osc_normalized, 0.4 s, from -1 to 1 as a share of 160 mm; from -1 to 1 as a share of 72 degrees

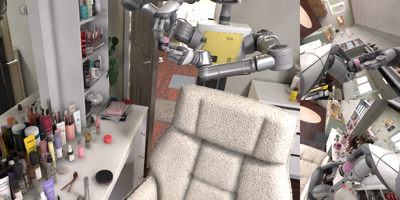R 564 -293 661, 0 0 -100, 80 -60 0, 40, tips 14 23 135, 26 78 136, 7 80 136, -11 44 71. L 561 -291 623, 9 -93 34, -100 -8 6, 23, tips 14 -25 133, 17 -79 135, 7 -49 68, -11 -47 60. Camera 1656 -189 921, -88 -12 -45, -16 98 6

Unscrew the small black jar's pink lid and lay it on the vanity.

[-0.001, 0.002, 0.031, 0.000, 0.000, 0.000, 0.59, 0.019, 0.223, -0.091, -0.017, -0.122, -0.035, -0.006, -0.133, -0.044, 0.000, 0.000, -0.019, 0.000, 0.000, 0.000, 0.000, 0.000, 0.000, 0.85, 0.000, 0.000, 0.000, 0.000, 0.000, 0.000, 0.000, 0.000, 0.000, 0.000, 0.000, 0.000]
